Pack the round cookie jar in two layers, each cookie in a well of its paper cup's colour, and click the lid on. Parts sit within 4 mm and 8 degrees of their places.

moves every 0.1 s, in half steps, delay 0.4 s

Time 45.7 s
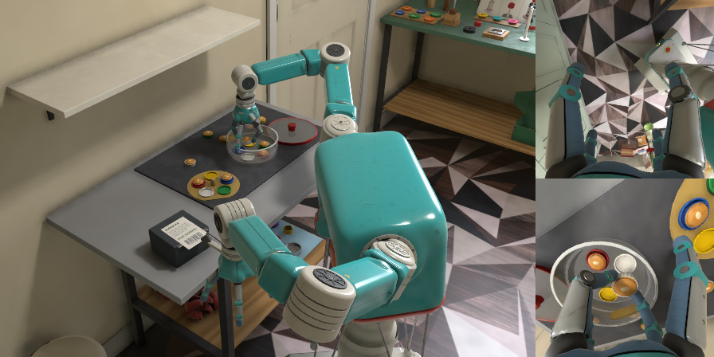C535 R483746660500600500405500532031t500478624i581500619m500522624r419500619e553688681 L484732475500600500494500600126t500573623i573500623m500427623r427500623e520671413

R502504501
R502512501
R503526499
R503538499
R500540500
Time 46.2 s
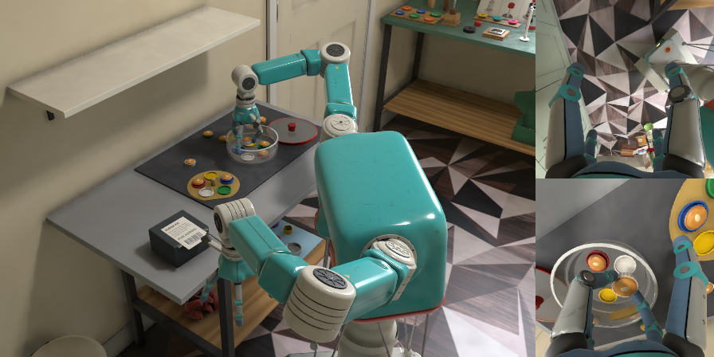C535 R483747660500600500405500532031t500478624i581500619m500522624r419500619e553687681 L484732475500600500494500600126t500573623i573500623m500427623r427500623e520671413

R500538500502500501500
R503530499
R503522499t500506498m500492497
R502512501t500502499m500497499
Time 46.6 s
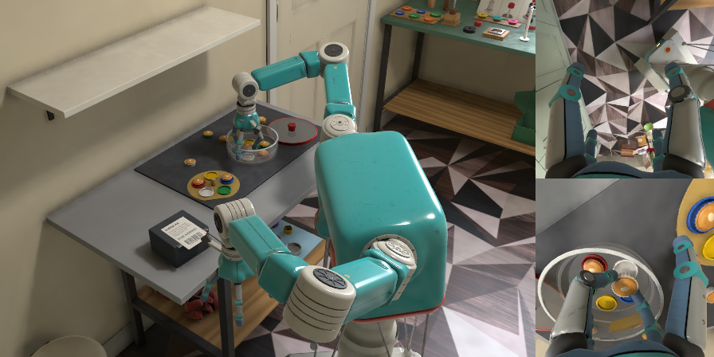C535 R483753660500600500405500533031t500478624i581500619m500522624r419500619e553687681 L484732475500600500494500600126t500573623i573500623m500427623r427500623e520671413

R500504500t500499500m500501500
R500500500t500498500m500502500
Rt500497500m500504500
R500494500t500496500m500504500
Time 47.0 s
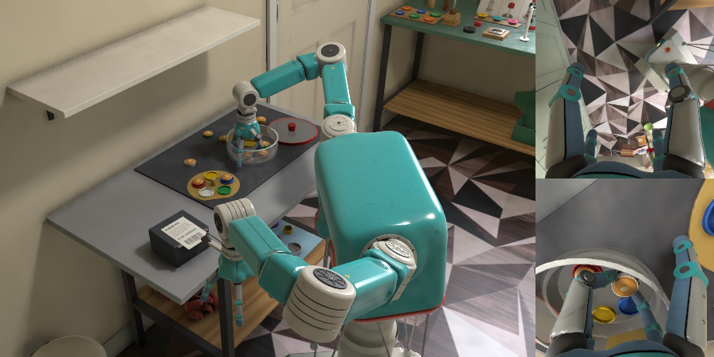C535 R483760660500600500405500533031t500478624i581500619m500523624r419500619e551688681 L484732475500600500494500600126t500573623i573500623m500427623r427500623e520671413

R501484503t500495500i507500496m500505500r493500496
R504462511500504500500i509500494r490500494
R506444523500508500500t500498499i510500493m500502499r490500493
R513438555500520500500i508500494r492500494
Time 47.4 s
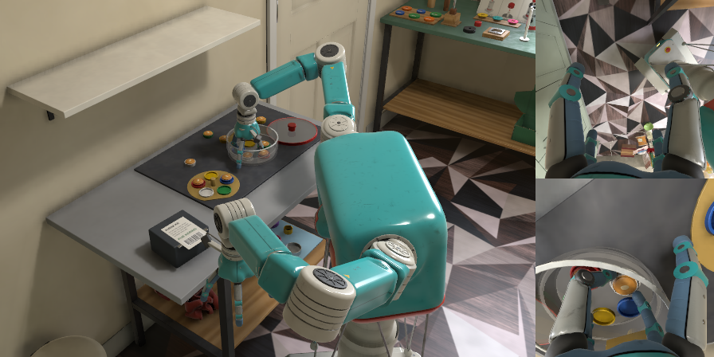C535 R483760660500600500405500533038t500474624i581500619m500526624r419500619e551688681 L484732475500600500494500600126t500573623i573500623m500427623r427500623e520671413

R517444587500530500500i506500496r494500495e538506499
R523464607500538500500i504500497
R525486617500542500500i502500498
R524498623500544500500i501500499
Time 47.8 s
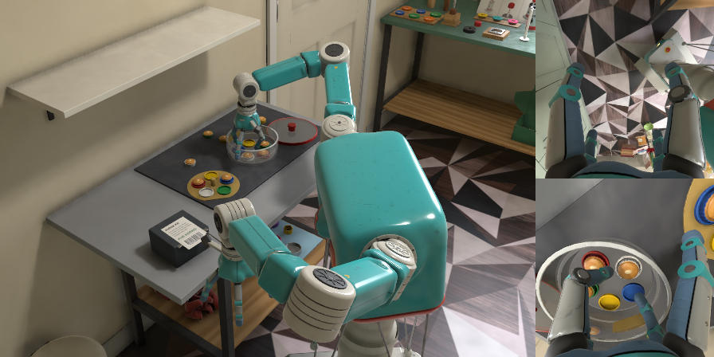C535 R484750666500600500408500540045t500471623i592500612m500529623r408500612e555687681 L484732475500600500494500600126t500573623i573500623m500427623r427500623e520671413

R523504621500542500500r499500499
R523516621500542500500
R523528616502540501500
R519534601502536501500
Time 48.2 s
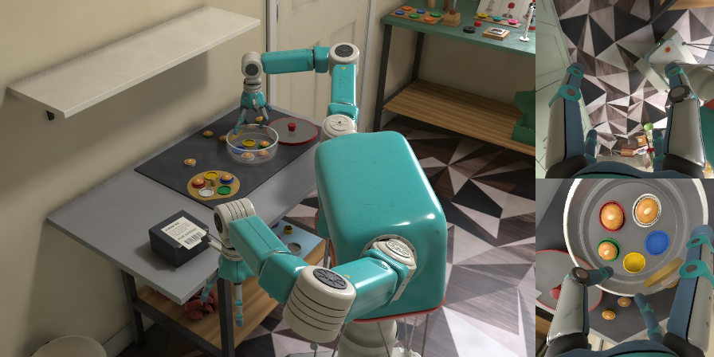C535 R489746691500600500424500565045t500471623i595500609m500529623r405500609e561688680 L484732475500600500494500600126t500573623i573500623m500427623r427500623e520671413

R516532584503530499500
R511522555503520499500
R505510527
R503502508500502500500
